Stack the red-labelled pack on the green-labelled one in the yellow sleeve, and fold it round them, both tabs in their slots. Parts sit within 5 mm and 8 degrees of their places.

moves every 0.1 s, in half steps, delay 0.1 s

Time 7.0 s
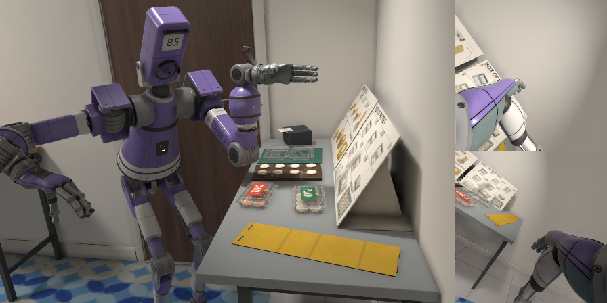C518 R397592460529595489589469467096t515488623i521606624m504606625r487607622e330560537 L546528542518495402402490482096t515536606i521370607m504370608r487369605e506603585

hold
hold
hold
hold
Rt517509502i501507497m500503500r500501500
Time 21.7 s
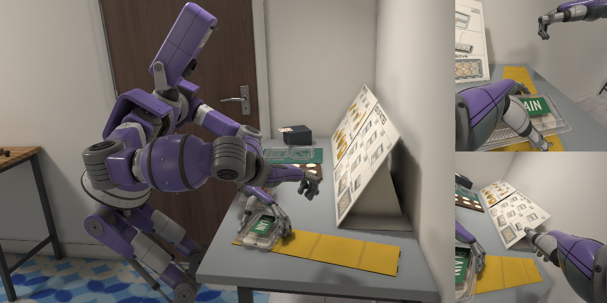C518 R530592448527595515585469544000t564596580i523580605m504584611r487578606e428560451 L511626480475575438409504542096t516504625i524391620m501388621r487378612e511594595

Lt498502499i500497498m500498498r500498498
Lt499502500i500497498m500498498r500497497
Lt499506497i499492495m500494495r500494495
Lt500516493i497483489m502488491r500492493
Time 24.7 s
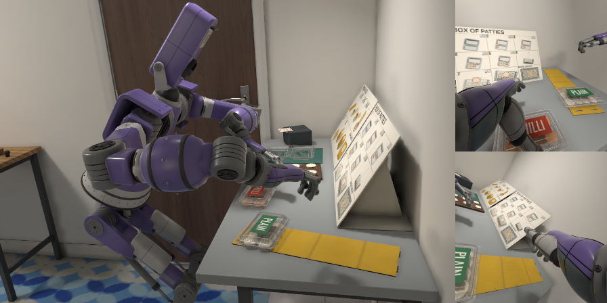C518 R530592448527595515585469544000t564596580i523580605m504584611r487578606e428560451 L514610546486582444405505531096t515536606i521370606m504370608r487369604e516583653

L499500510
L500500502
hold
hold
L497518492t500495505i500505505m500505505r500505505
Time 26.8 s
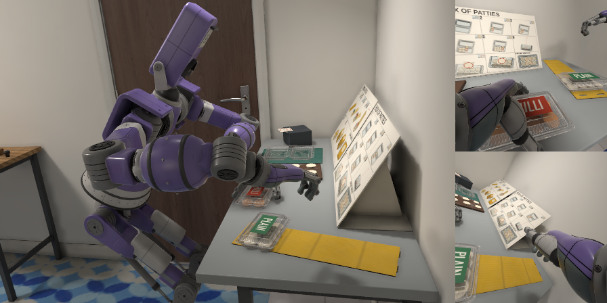C518 R530592448527595515585469544000t564596580i523580605m504584611r487578606e429560451 L512628541486582444405504531096t518522618i523386619m504385619r487379613e512594650

Lt500485505i501506502m499505501
Lt498486505i500506502m500505502
Lt498487504i500506502
Lt496487503m500504502
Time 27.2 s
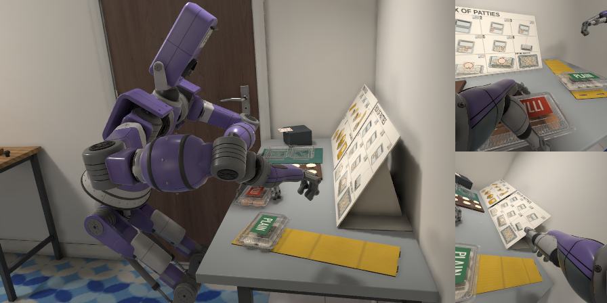C518 R530592448527595515585469544000t564596580i523580605m504584611r487578606e429560451 L512628541486582444405504531096t519510624i524390620m503391621r487379613e512594650

Lt492485503m500504502
Lt490485502m500505501
Li499508502m500505501
Li499508502
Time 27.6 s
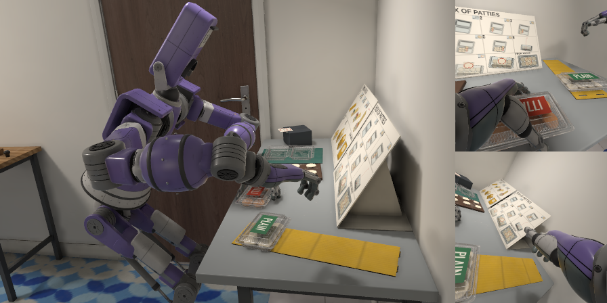C518 R530592448527595515585469544000t564596580i523580605m504584611r487578606e428560451 L512628541485582444405504531096t514507624i524389620m503393622r487379613e512594650

L500500500t498487502m500505501
L500482500
L499460496
L499438480500502500500e527466472
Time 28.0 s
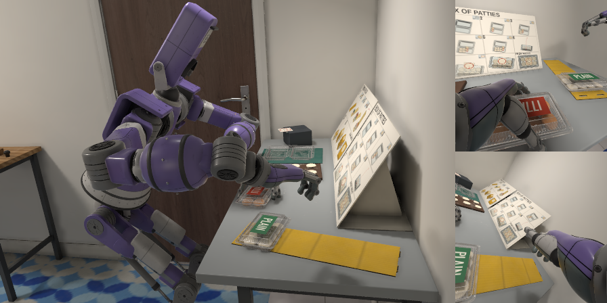C518 R530592448527595515585469544000t564596580i523580605m504584611r487578606e429560451 L512625541486582444405504531096t511506624i523389620m503393622r487379613e513593649

L499434460500504500500e534462451
L501450431500506500500e532472425
L500476411500506500500e522490408
L499488399500506500500e515496399
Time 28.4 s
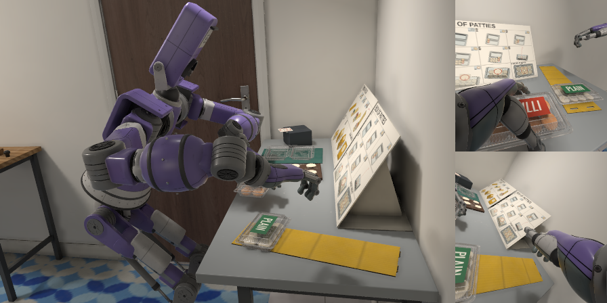C518 R530592448527595515585469544000t564596580i523580605m504584611r487578606e429560451 L512615531484582445406504534096t511506624i523389620m502393622r487379613e519587635

L498496397500506500500e507498400
L498498397500506498500e501496403
L498498397500506498500e493496404
L498500397498506498500e488494409
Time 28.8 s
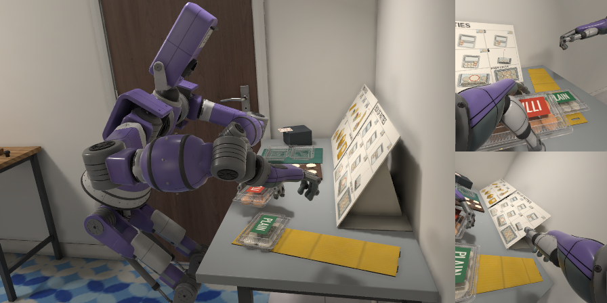C518 R530592448527595515585469544000t564596580i523580605m504584611r487578606e429560451 L512614509481582446408504538096t511506624i523389620m502393622r487379613e520586614

L498500397498506500500e484492411
L499500403500506500500e481490416
L500498411500504500500e476492425
L499502436498504498500e481490446
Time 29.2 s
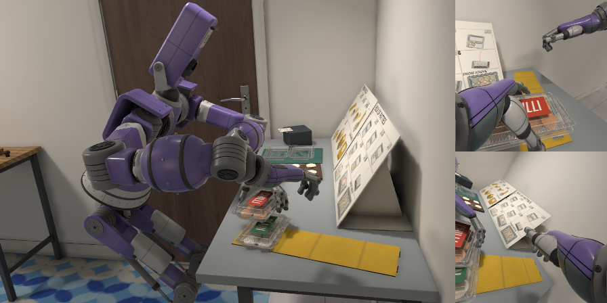C518 R530592448527595515585469544000t564596580i523580605m504584611r487578606e429560451 L511614488478582447410503543096t511506624i523389620m502393622r487379613e516584596

L501506460e486498468
L502506482
L501504494
hold
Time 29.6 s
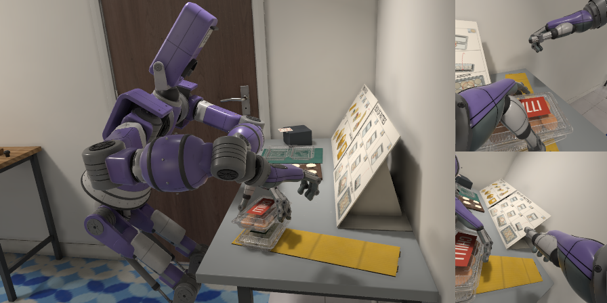C518 R530592448527595515585469544000t564596580i523580605m504584611r487578606e429560451 L511614481478582447410504544096t511506624i523389620m502393622r487379613e514584591

hold
hold
L499508496500494500500
L499516494500488500500
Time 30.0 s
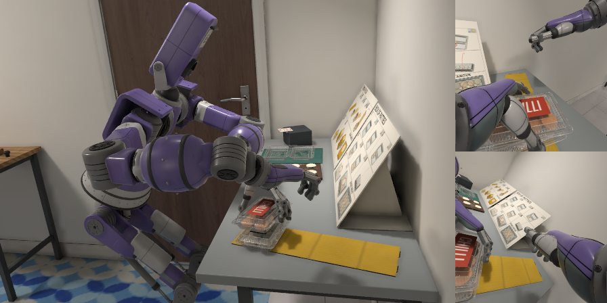C518 R530592448527595515585469544000t564596580i523580605m504584611r487578606e429560451 L511615480479582446410505542096t511506624i523389620m502393622r487379613e513584591

L499516494500490500500
L500512498
L500508500500498500500
hold
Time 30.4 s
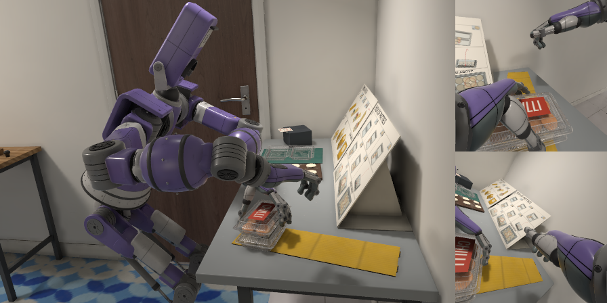C518 R530592448527595515585469544000t564596580i523580605m504584611r487578606e429560451 L511617479481582445408504538096t512506624i523389619m503393622r487379613e512586589

L500502500
hold
Lt502491502i500506502m500504501
R506506499500502502500 Lt501497501i500502501m500501501
R514514498499504506500 Lt500501500i500499500m500499500
R522524499497504510500 L500502500t499501499i500499499m500499499r500498499
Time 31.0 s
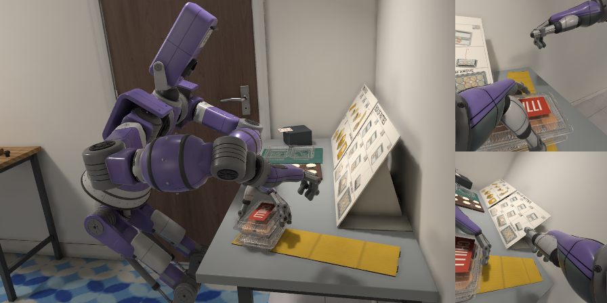C518 R531593448526595515585470543000t564596580i523580605m504584611r487578606e430561451 L511618480481582446408504538096t513507624i524389619m503392622r487379613e512586589

R528530498498506512500 Lt499501499i500498498m500498498r500497498
R532536496498508512500 Lt499502499i500497498m500498498r500496497
R536540495498510514500 Lt499506497i499493495m500493496r500494495
R540544497496510517500 Lt503517492i499487491m501486492r500493493
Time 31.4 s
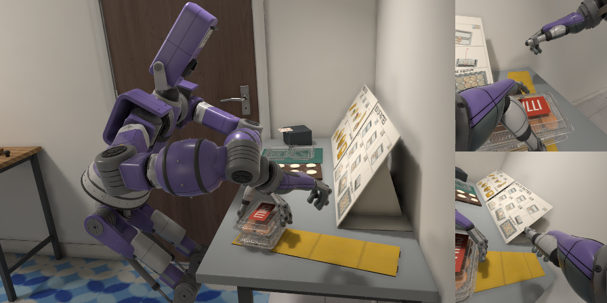C518 R536600448518598512590478539000t564596580i523580605m504584611r487578606e439565451 L511618480482582446408504538096t512509623i524386617m503390620r487375610e512586589

R540544497496510517500 Lt501523486i498487491m501483489r500495495
R540544497496510517500 Lt501519488m501486492
R540544497496510517500 L500496500t500511490i499495497m501492495
R542546496496510517500 L500480500t501505495i499498499e506484497
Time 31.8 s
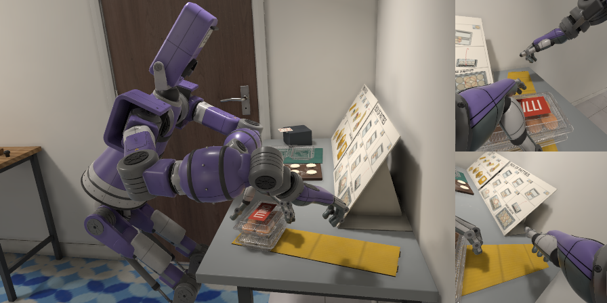C518 R544609447507599510594491533000t564596580i523580605m504584611r487578606e451570454 L511618480482582445408504538096t514532610i522372608m504372610r487369605e512586589

R540546495496512517500 L500462502e514462498
R538542497496510517500 L502448512496498503500e521454507
R536538495496508515500 L501450526493494505500e523466523
R532532498498508512500 L502470546485490510500e524492547
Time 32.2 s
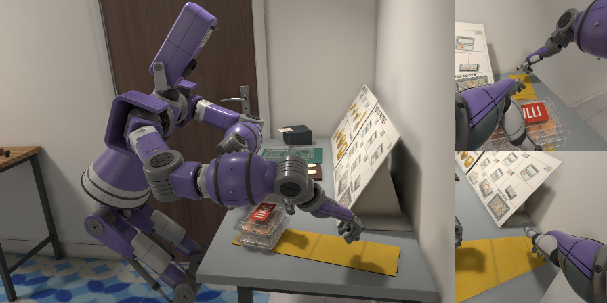C518 R552618446495600508597503526000t564596580i523580605m504584611r487578606e465572460 L511610481482581444407504537096t514536607i521371607m504370608r487369605e516579592

R524526499497506510500 L500498559482488513500e519522564
R518520498497504506500 L501512554483488512500e512532561
R512514498497504504500 L499512538489492510500e504530544
L500506518495496505500
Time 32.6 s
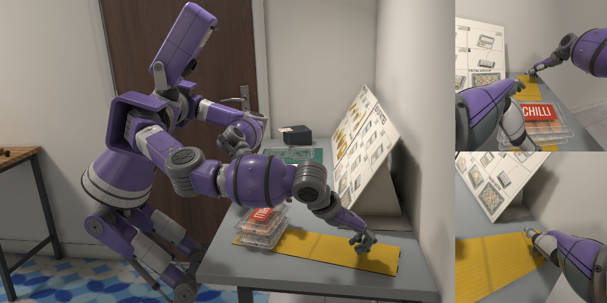C518 R556623445488599507597510522000t564596580i523580605m504584611r487578606e472572464 L512608491481572434404501528096t514536607i521371607m504370608r487369605e518584603

R502502500 L499502506
hold
hold
B501500500
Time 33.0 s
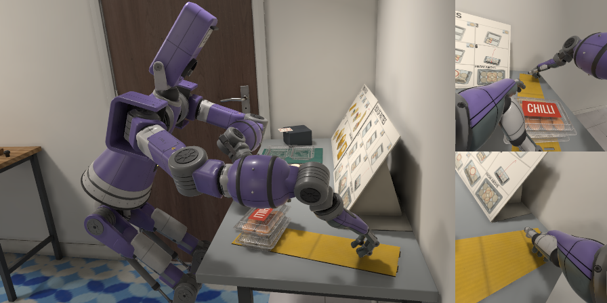C518 R557624445488599506597510521000t564596580i523580605m504584611r487578606e472572464 L511609493481571432404500527096t514536607i521371607m504370608r487369605e518585604

B509501500
B524503501
B540505502
B548505502
